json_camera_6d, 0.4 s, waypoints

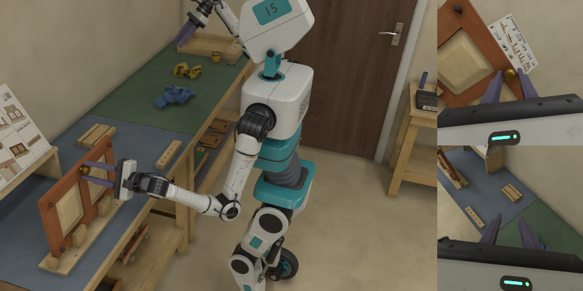R -184 -475 2037, -64 75 20, -38 -53 76, 44. L -439 84 1485, -95 -19 26, 15 -97 -18, 39. Base. Camera 1194, 2 -83 -56
{"right": {"position": [-0.184, -0.475, 2.037], "rotation": [-0.669, -0.404, -0.624, -0.384, -0.530, 0.756], "gripper": 0.044}, "left": {"position": [-0.439, 0.084, 1.485], "rotation": [-0.289, 0.128, -0.949, 0.151, -0.972, -0.177], "gripper": 0.039}, "base": [0.000, 0.000, 0.000]}

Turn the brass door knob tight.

{"right": {"position": [-0.184, -0.475, 2.037], "rotation": [-0.669, -0.405, -0.624, -0.385, -0.530, 0.756], "gripper": 0.044}, "left": {"position": [-0.440, 0.083, 1.485], "rotation": [-0.291, 0.837, -0.463, -0.126, -0.514, -0.849], "gripper": 0.039}, "base": [0.000, 0.000, 0.000]}
